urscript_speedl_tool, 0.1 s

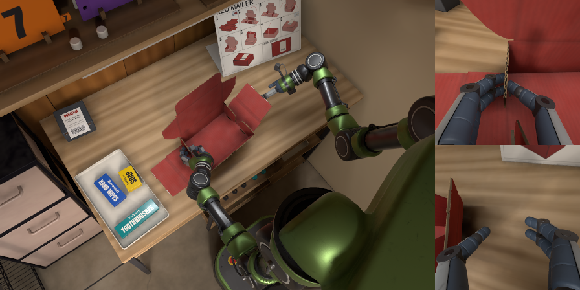R 300 1178 796, -45 87 19, 67 18 72, 59, tips 0 -38 145, 12 37 147, -12 38 147. L -21 1243 551, -45 60 67, 81 -4 58, 0, tips 0 5 143, 12 -10 147, -12 -8 146. Base. Camera 2094, 7 90 42, 100 -8 0

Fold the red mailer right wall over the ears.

speedl(in_tool([0.038, -0.129, -0.156, -0.43, -0.11, -0.02]), a=5) # right
rq_move(145) # right
set_thumb([0.000, 0.077, -0.010]) # right
set_index([0.000, -0.061, -0.005]) # right
set_middle([0.000, -0.057, -0.005]) # right
speedl(in_tool([0.000, 0.000, 0.000, 0.00, 0.00, 0.00]), a=5) # left
rq_move(255) # left
set_thumb([0.000, 0.000, 0.000]) # left
set_index([0.000, 0.000, 0.000]) # left
set_middle([0.000, 0.000, 0.000]) # left
set_base([0.000, 0.000, 0.00])
